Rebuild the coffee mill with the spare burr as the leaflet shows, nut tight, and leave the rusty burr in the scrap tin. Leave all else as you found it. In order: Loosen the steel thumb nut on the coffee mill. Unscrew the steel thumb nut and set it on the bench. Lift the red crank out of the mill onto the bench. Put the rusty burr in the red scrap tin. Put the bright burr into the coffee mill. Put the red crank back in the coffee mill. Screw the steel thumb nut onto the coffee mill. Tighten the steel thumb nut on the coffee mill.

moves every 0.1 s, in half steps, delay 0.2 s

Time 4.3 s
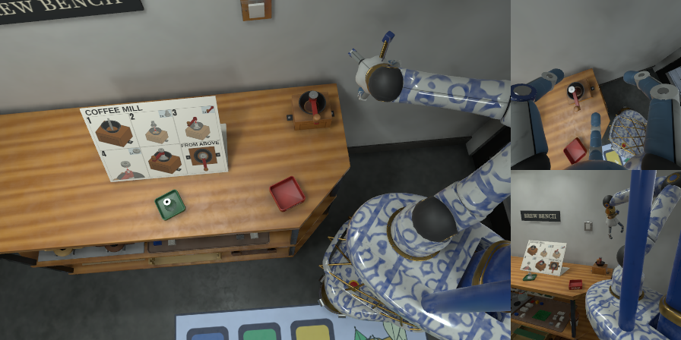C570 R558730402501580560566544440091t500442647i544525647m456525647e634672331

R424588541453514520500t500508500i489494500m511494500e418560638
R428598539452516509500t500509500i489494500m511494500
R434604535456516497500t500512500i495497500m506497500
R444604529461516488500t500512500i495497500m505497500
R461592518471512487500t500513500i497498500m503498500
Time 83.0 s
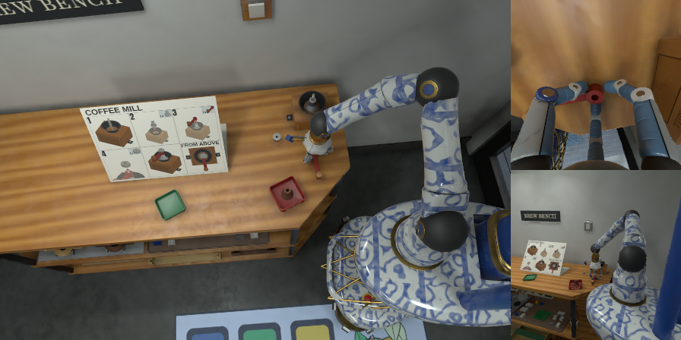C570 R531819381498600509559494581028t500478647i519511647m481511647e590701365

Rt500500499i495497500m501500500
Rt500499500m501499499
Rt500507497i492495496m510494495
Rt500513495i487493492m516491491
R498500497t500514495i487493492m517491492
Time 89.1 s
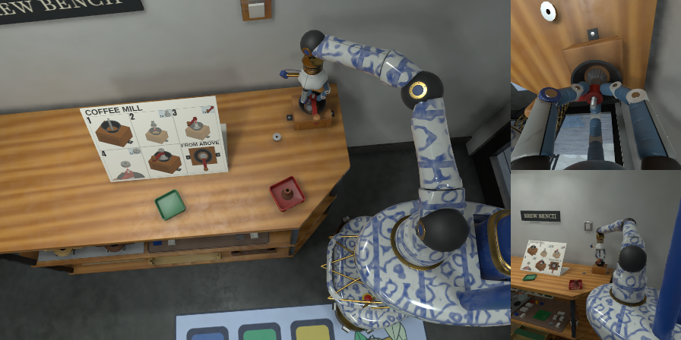C570 R529790420504600492559504580023t500480647i514508646m481510648e586712371

R493442493500482500500t500492500i509505500m493504499
R483442487499464503500i510505500m493504499
R458466472499440506500m495503500
R439494456500420507500m498501500
R427522449500406507500
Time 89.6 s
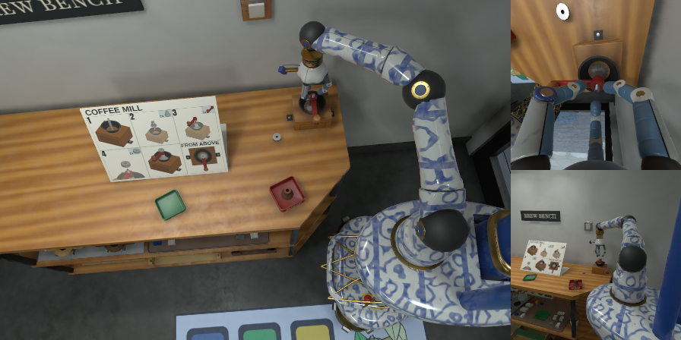C570 R527777418504600493543505590038t500472647i522513646m475514647e585708368

R427538449500396507500
R431552451500392507500
R438562454500392507500
R447574461500394504500
R454584465500396504500
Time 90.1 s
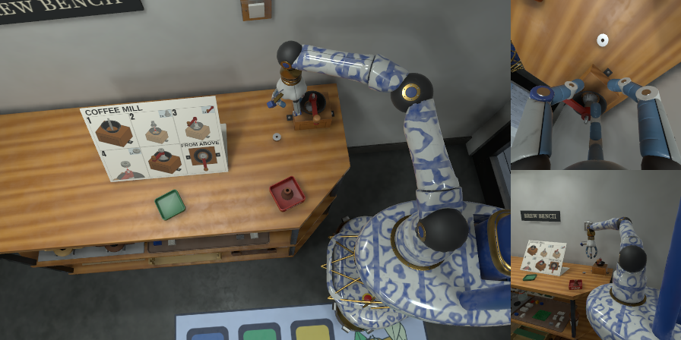C570 R509786405502600497453504588042t500471647i525514646m475514647e578714370

R468580475500416504500e490542511
R481568486502438503500e497526507
R493546493501462502500
R497528495501480502500
hold
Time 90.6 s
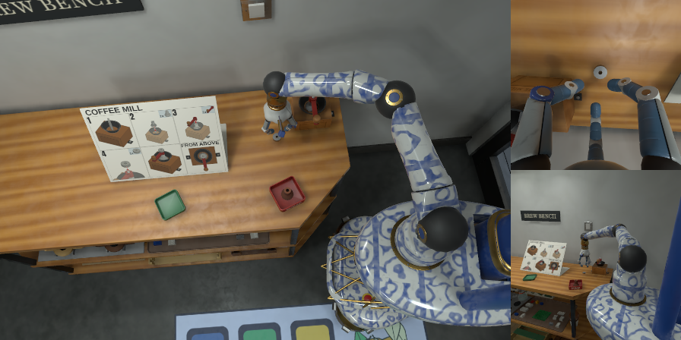C570 R500805399500600500405500531042t500471647i525514646m475514647e573723371

R499504498
hold
hold
hold
R492514488
R487530482499498498500
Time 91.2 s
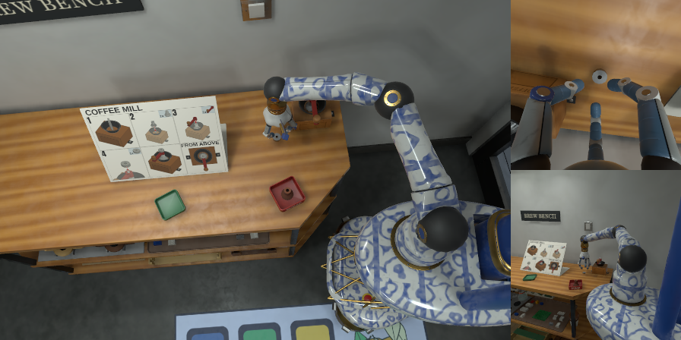C570 R500807399499600500403499526042t500471647i525514646m475514647e573724371

R490544488e491518501
R497550495e494514502
R500540496
R499528498
hold
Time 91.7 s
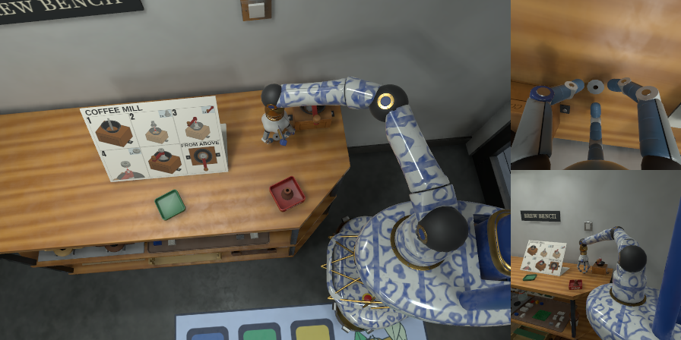C570 R499816397500600499403501525042t500471647i525514646m475514647e569727371

R499506498
hold
hold
Rt500505500i496498501m505497500
hold
Rt500505500i496498500m505497500
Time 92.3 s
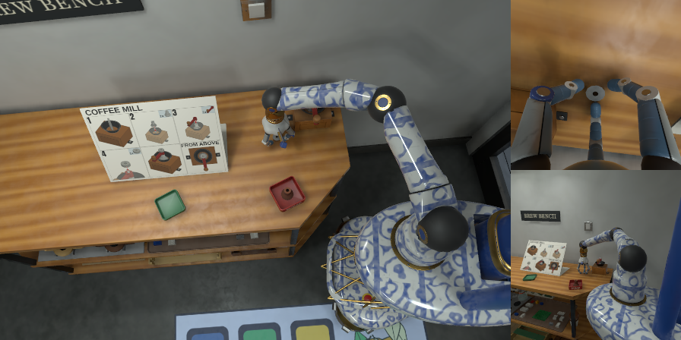C570 R499818397500600500403500525042t500471647i525514646m475514647e569728371

Rt500505500i495497500m506497500
Rt500505500i495497500m506497500
Rt500505500i495497500m506497500
Ri495497500m503498500
Rt500503498i495497497m505497497
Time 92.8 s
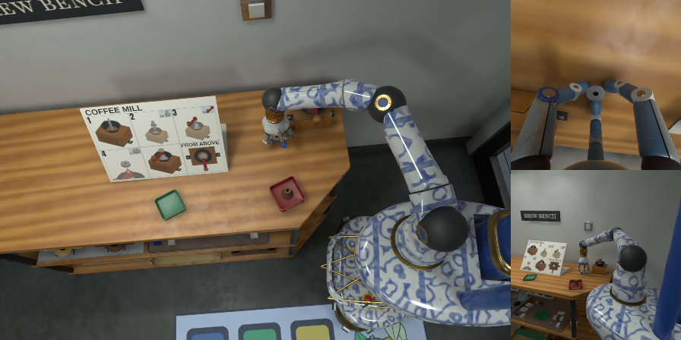C570 R499818397500600500403500525026t500479647i519511647m482510647e569728371

Rt500507497i491495495m509495495
Rt500508496i490494494m511494494
R499490498502498499500i491495495m510495495
R499470498502492499500t500507497i491495496
R500444500500468500500
R505424504497432499500
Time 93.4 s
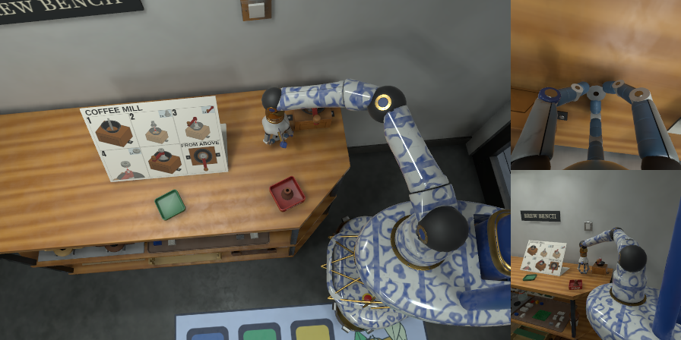C570 R499816397500600500403500524024t500480646i518510646m483509647e570726371

R513416509497406499500
R517418513497396499500t500508497i489494495m511494495
R524428516497394499500t500509496i487493494m512493494
R529436520499394498500m513493494
R534444524499394498500
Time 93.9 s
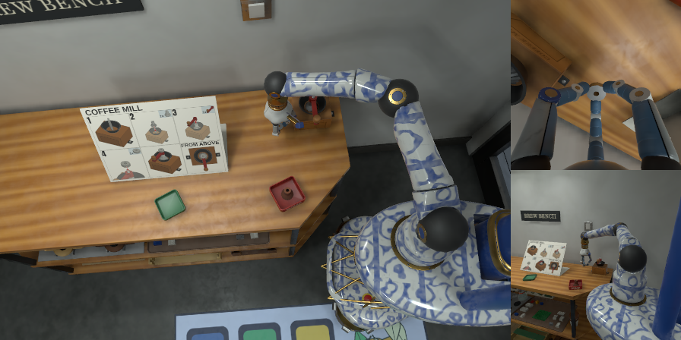C570 R502795400500600500412500452023t500480646i518510647m484509647e577718371

R538450526497392499500t500509496
R543454530497394499500
R548458534497392499500
R554466537499394498500
R562474541500392500500
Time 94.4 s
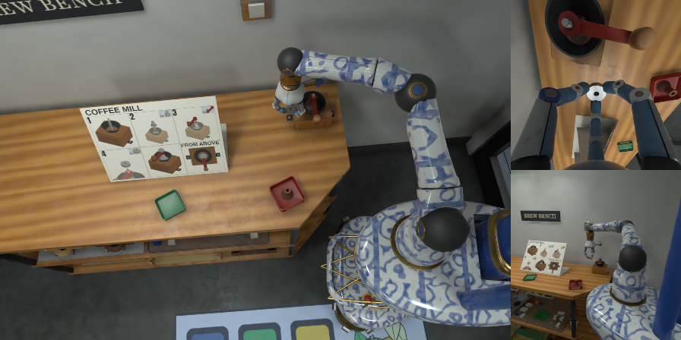C570 R513780408499600500491500400023t500481646i518510647m484509647e587716372

R559488541498404501500
R551504536497422499500
R536516522499446498500
R514518508500470500500
R503514501502486499500
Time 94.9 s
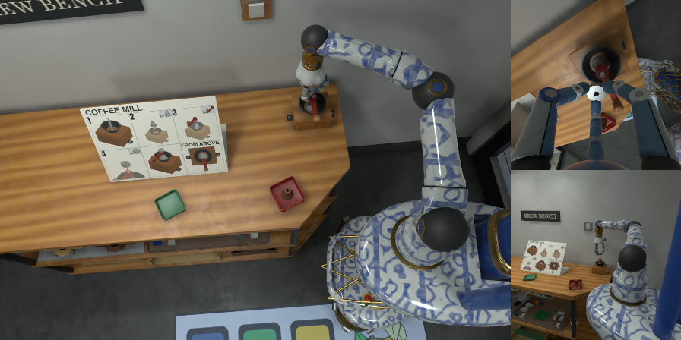C570 R529777418499600500570500428023t500481646i518510647m484509647e597718374

R499508498
hold
hold
hold
hold
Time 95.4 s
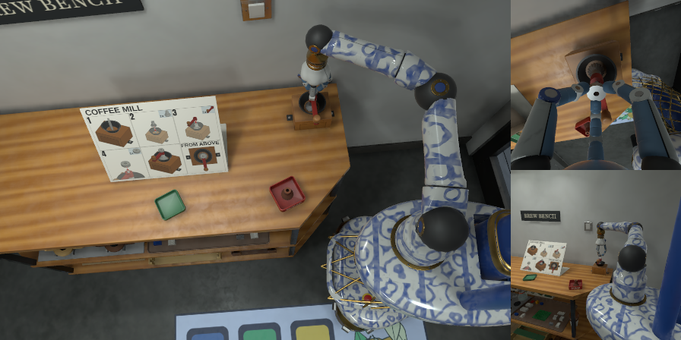C570 R530779419500600500576501435023t500481646i518510647m484509647e597719374

hold
R497506495
R497508495
R498508494
R500508496
R498510497
R498510497
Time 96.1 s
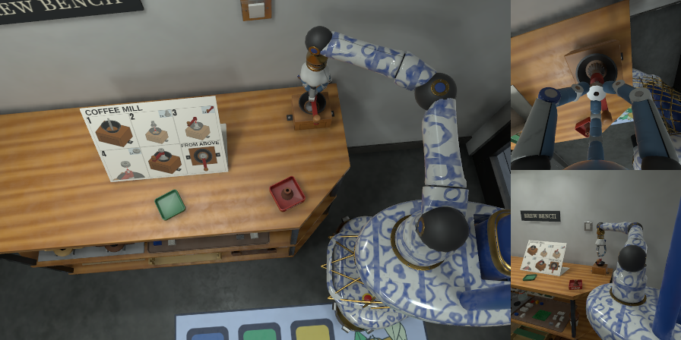C570 R530780419500600500576501435023t500481646i518510647m484509647e598719374

R498512497
R498512497
R496512498t500507497i489493495m511495495
R498512497t500506498i491495496m509496496
R498512497
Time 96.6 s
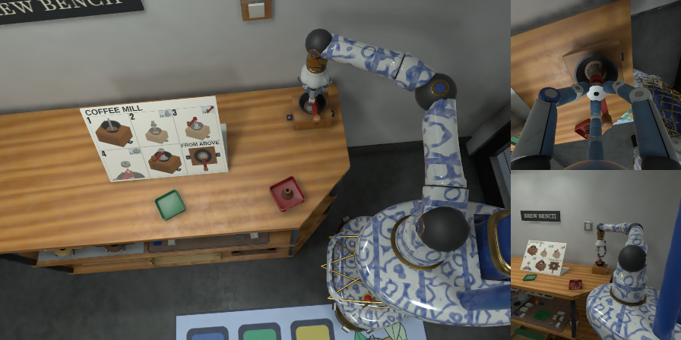C570 R530782419500600500576500435023t500481646i518510647m484509647e598720374

R498510497i490495495
Ri488494495m509495496
Rt500507497i487493494m510494495
R496504498t500508496i486493493m511493494
Rt500509496i485492493m512493494
Ri486493493
R498504497500510500500t500508497
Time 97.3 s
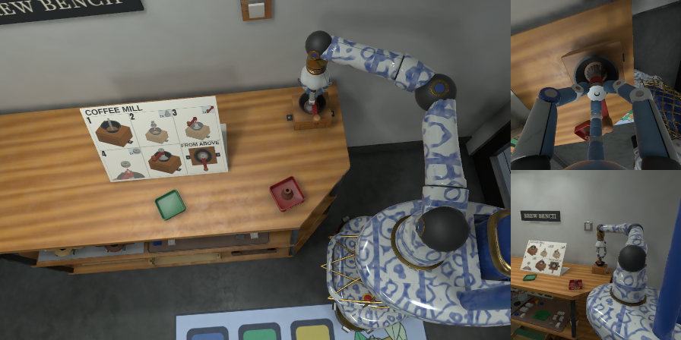C570 R530784419500600500576501435023t500481646i519510647m484510646e598721374

R496504498500528500500
R496504498500554500500
R496504498502584499500e494484494
R496504498502602499500
R496504498502606499500
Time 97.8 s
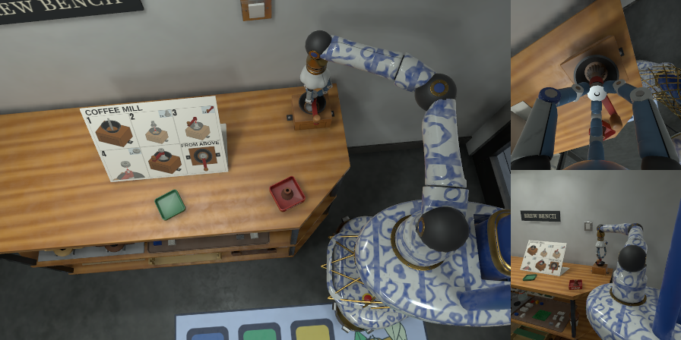C570 R530784419500600500546500411023t500481646i519510646m485510646e597718374

R497504499502606499500
R497504499502606499500
R497504499502606499500
R497504499502608499500
R497504499502608499500t501509496i484494493m510493494
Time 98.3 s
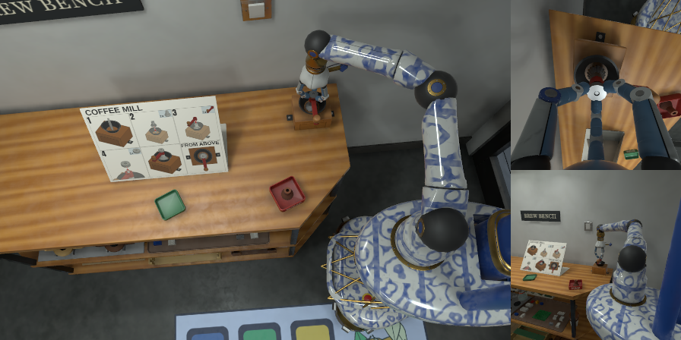C570 R530784419500600500452500412023t500481646i519510646m485510646e595714372

R497504499503606501500
R497504499503608501500
R497504499502608499500
R497502499502608499500
R499502498502606499500t501509496i484495493m509494495
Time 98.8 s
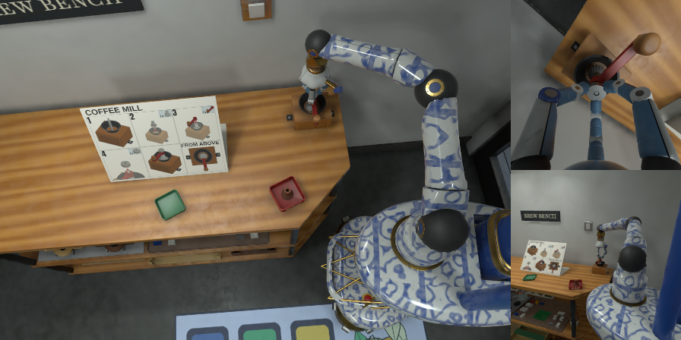C570 R530784420500600500400500493023t500480646i519509646m485509646e593709370

R499504498502606499500
R499504498503608498500
R499502498504608500500
R499502498503608501500
R499502498502608499500
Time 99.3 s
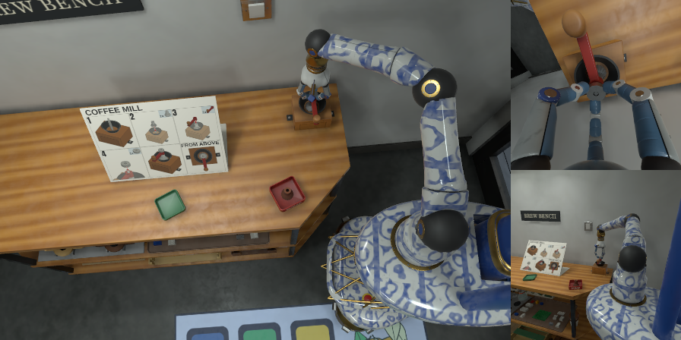C570 R530784419501600500439501579023t500480646i518510646m484508646e591705368

R499502498502606499500
R499502498504606500500e505506504
R499502498503606498500t501510496i486494494m512496495e510514508
R499502498502606499500
R499502498502606499500e506510506
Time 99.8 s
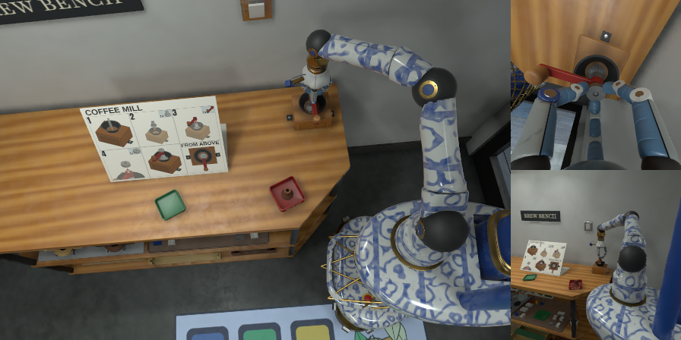C570 R530784419500600499533501594023t500480646i517510646m483508646e589703366

R498502497503606498500e513516509
R498504497503606498500
R498504497502606499500e507508503
R498502497503606501500t501510496i487493494e507510507
R499502498502608499500
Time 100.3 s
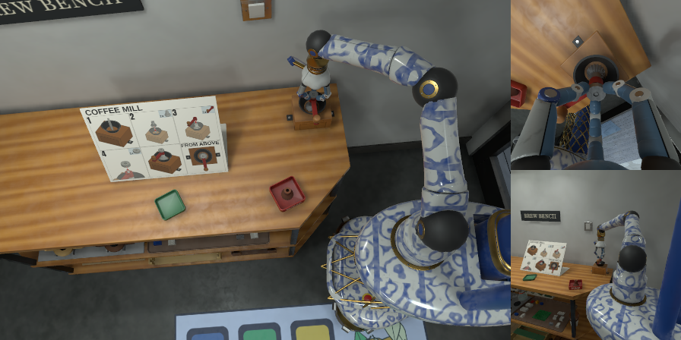C570 R530784419499600499597501525023t500481646i517510646m483509646e589702366

R498504497503606498500
R496504498502582499500t501509496i486492493
R499502498500540500500t501509496i487493494
hold
hold
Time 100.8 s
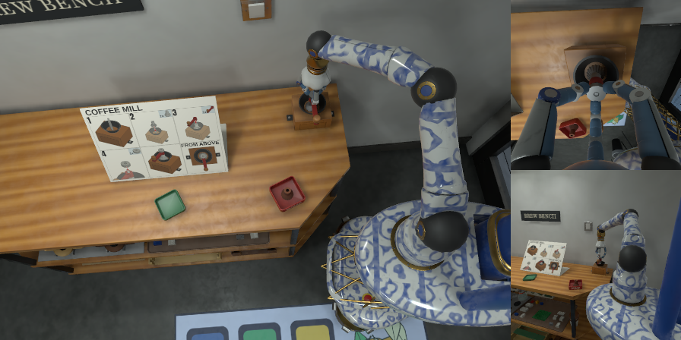C570 R530784419499600500586501450023t500481646i518510646m483509646e588700364

R499504498501496497500t501507497i490494495m509496496
R499504498501488497500t500502499i496498499m503499499
R498504497500466500500t500499500i501500500m499500500
R498504497498442501500t500498500i501500500m499501500
R498504497498416501500t500498500i502500500m499502500
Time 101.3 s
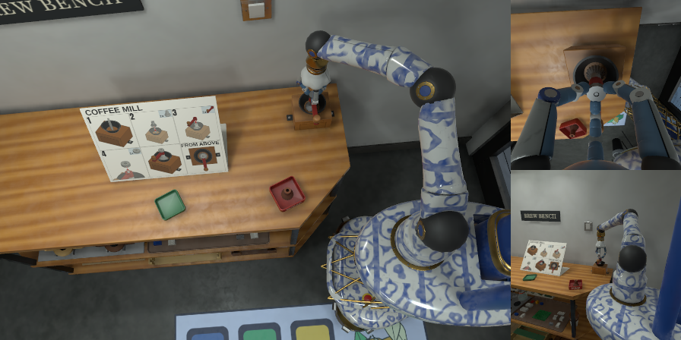C570 R530784419500600500591500459025t500480646i518511647m482509647e588700365

R497504499498398501500t500498500i502501500m499502500
R498502497498390501500t500497500i503501500m498502500
R498502497498388501500
R498502497498388501500t500498500m497502500
R496502498498390501500
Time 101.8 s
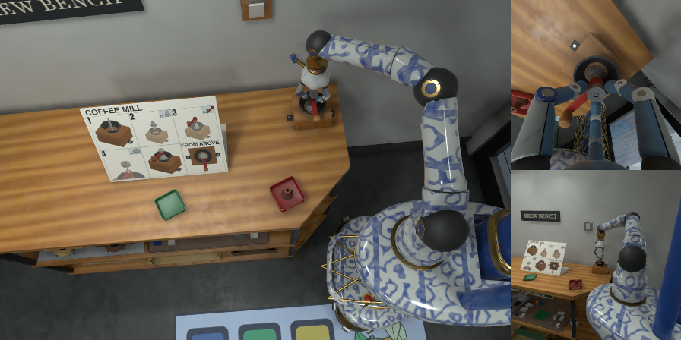C570 R530784419499600500588501548032t500476646i521513647m480511647e592705368

R496504498497390499500
R496502498499388498500t500499501
R498502497500388500500
R498502497498388501500t500499500
R499504498497390499500
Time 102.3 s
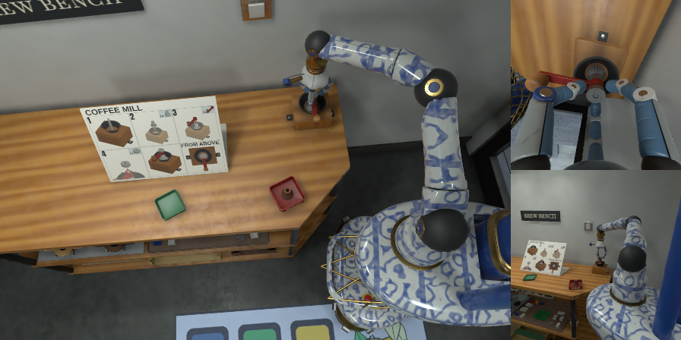C570 R530784419500600500503500600035t500474647i522513647m478513647e594710370

R497504499497388499500
R496502498498388501500
R498502497498390501500
R498504497497388499500
R498502497497390499500
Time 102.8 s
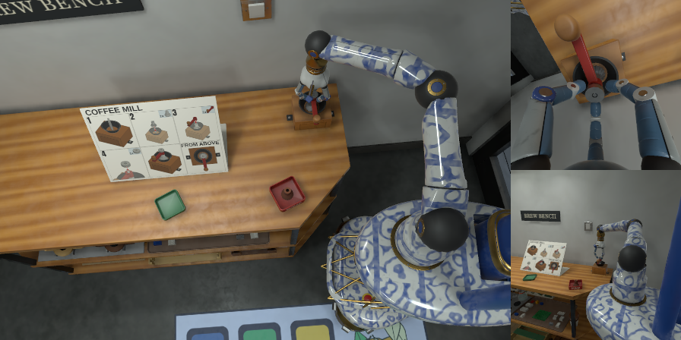C570 R530785419500600500416500554036t500474646i522513647m477513647e596715372

R496502498498390501500
R498502497498388501500
R498502497500390500500e507510503
R498504497500390500500
R496502498498388501500
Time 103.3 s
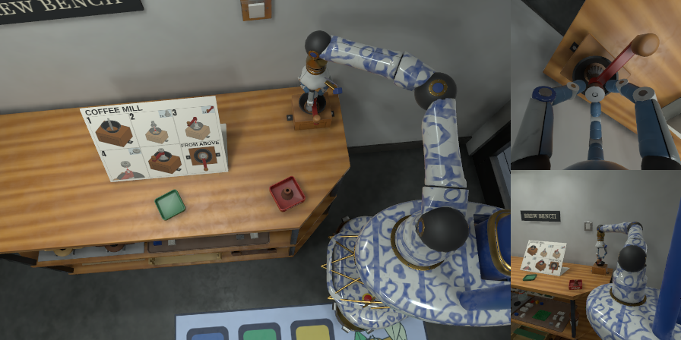C570 R530785419500600500411500455036t500474646i522513647m477513647e597718374

R497502499497388499500e500504500
R499502498499388498500
R498500497500390500500
R499504498498390501500e507508503
R499502498498390501500
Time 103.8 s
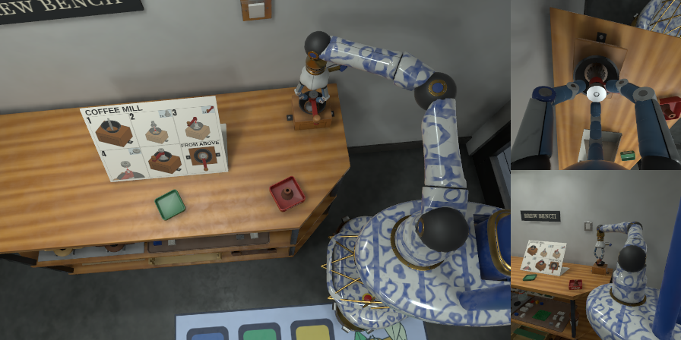C570 R530785419500600500494500400036t500474646i522513647m477513647e597718374

R498500497498388501500
R498504497498394501500
R496502498500434500500
R498502497500478500500
R498502497
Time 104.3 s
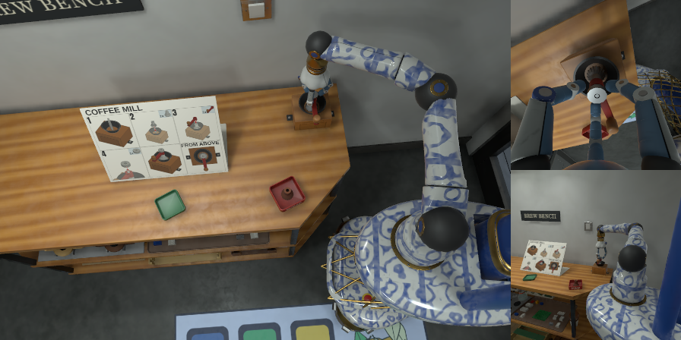C570 R530785419499600500574501433036t500474646i522513647m477513647e598720374

hold
Rt500502500i497498500m503499500
Rt500505500i495497500m505498500
hold
Rt500505500i498498500m505497500
Rt500505500i500500499m505497500
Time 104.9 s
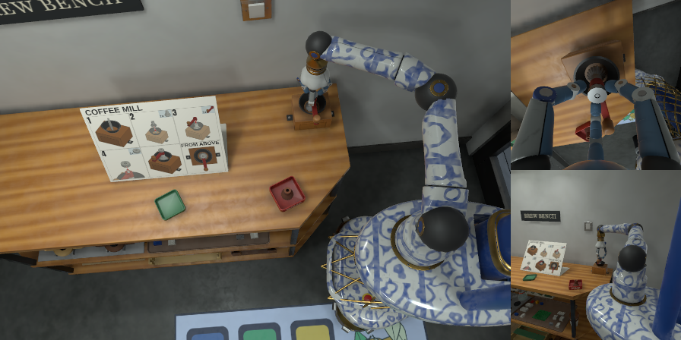C570 R530785419499600500575501434030t500477646i520512647m480512647e598720374

R496502498500502500500m501499499
R498502497500506500500t500501499i495497498m504498498
R498502497502526499500t500504498i489494496m508495496
R498502497502548499500t500506497i486492495m511493495
R498502497502574499500t500507497i488494495
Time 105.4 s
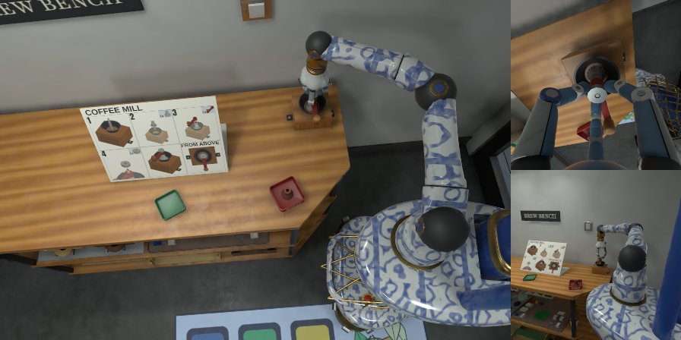C570 R530785419499600500569501428025t500480646i519510647m483511647e598719374

R496502498502594499500t500507497i487495495m511493495
R496502498502602499500t500508496i486495494m512492494
R496502498502606499500t500509496i484495493m513491493
R498500497502606499500t500510496i483495493
R498500497503604501500
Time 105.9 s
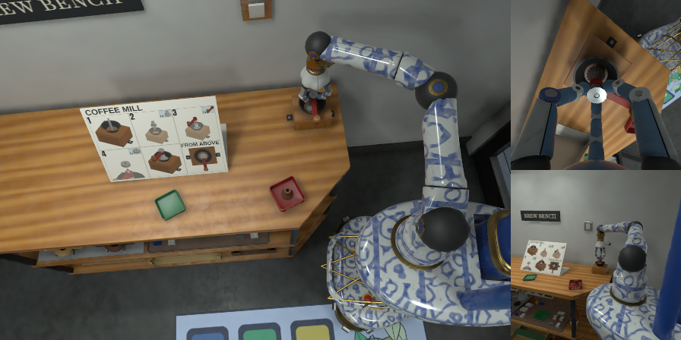C570 R530785419500600500492500400023t500481646i519509647m484510647e596716373

R496502498503604501500
R496502498502606499500
R496502498502606499500
R496500498502606499500
R496500498503606501500
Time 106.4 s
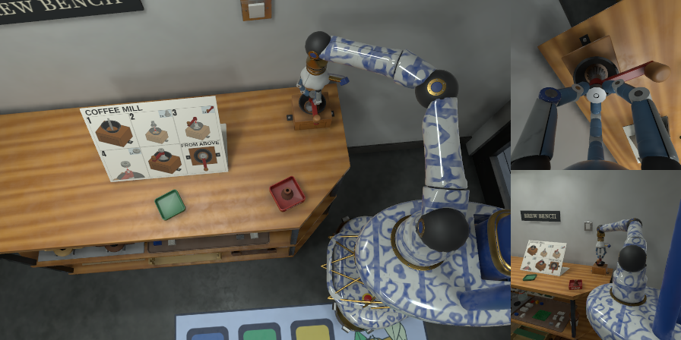C570 R530785419500600500413501450023t500481646i518509647m483509647e595712371

R496502498503604501500
R497500499502604499500
R497500499502604499500e487490494
R497500499502604499500t500511495i484497493
R497500499503606501500
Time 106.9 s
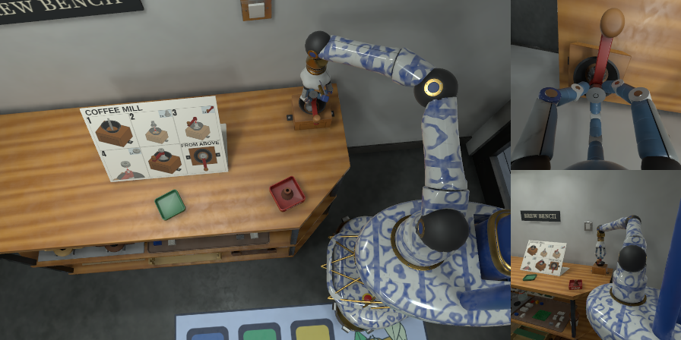C570 R530785419501600500410501544023t500480647i518509647m483509647e592707369

R497500499503606501500
R497500499503604498500
R497500499503606498500e498508504
R497500499502604499500
R498500501503606501500i487496494m515493492e508514509
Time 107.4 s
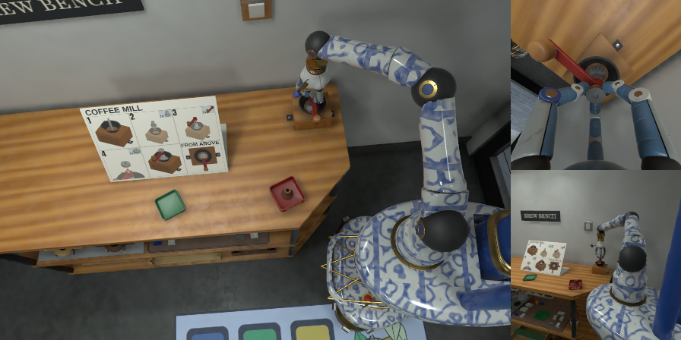C570 R530785419501600500486501599023t500480646i517510646m482508647e589703367

R497500499504604500500
R499502498502604499500e508516509
R499500498502604499500
R500500500502604499500e507512507
R499500498503604498500
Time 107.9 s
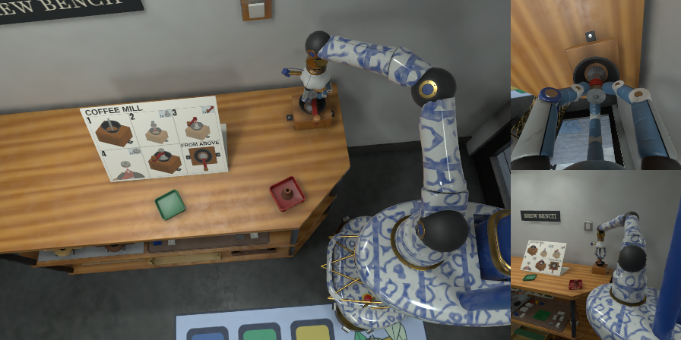C570 R530785419500600499575501566023t500481646i517510646m482509647e589703367

R499500498503606498500
R499500498503604498500
R499500498503606501500i487495494m516493492
R499500498503598501500
R499500498502562499500
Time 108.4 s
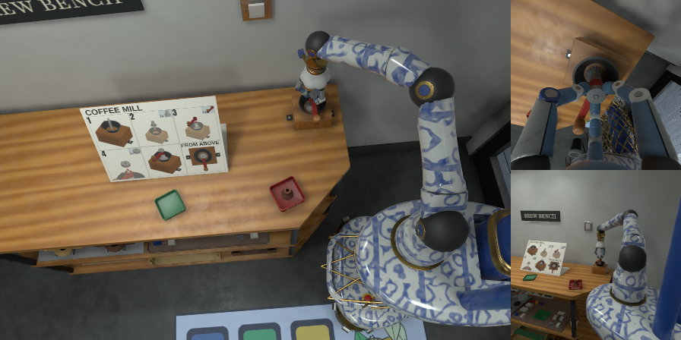C570 R530785419499600500597501475023t500481646i517510646m482509647e587700365

hold
hold
hold
R499500498500496500500t500505498i493497498m508496497
R499500498500488500500t500501500i499500500m501500500
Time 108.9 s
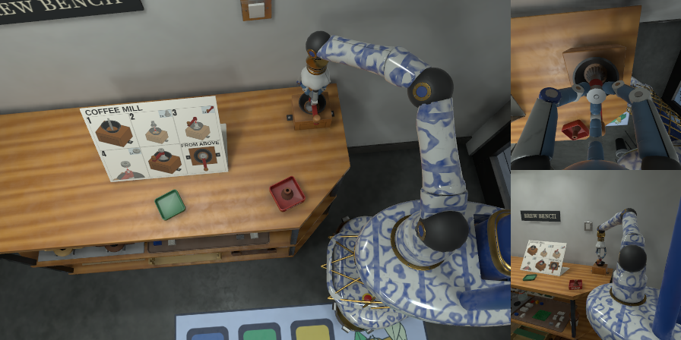C570 R530785419499600500586500450023t500482646i517510646m482510647e585699364

R498500497500468500500t500499500i501500500m499501500
R498502497500444500500t500498500i502500500m499501500
R498502497498416501500t500498499i502501499m499502499
R498502497497398499500t500498499i503501499m499502499
R498502497497392499500t500496500i504502500m497503499
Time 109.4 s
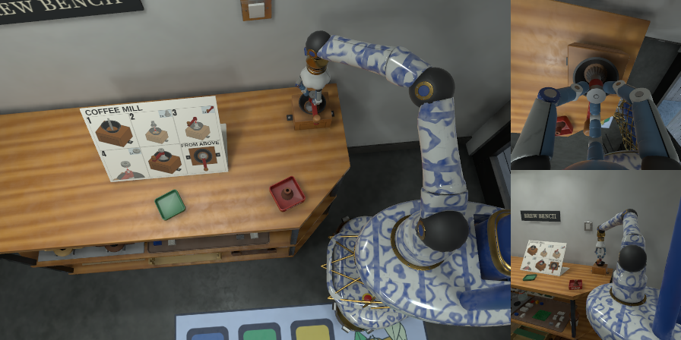C570 R530785419499600500599501489028t500479646i518511647m479511647e588701365

R498504497498388501500m498502499
R499502498498388501500t500497501m499501500
R498502497498388501500
R496502498498390501500
R498504497498390501500
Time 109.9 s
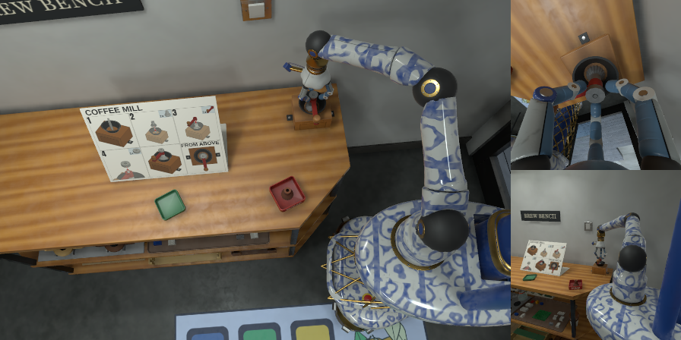C570 R530785419500600499561501579035t500475647i522513647m477513646e591706368

R498504497498390501500
R498502497497388499500
R496502498499390498500
R496502498498388501500
R498502497498388501500
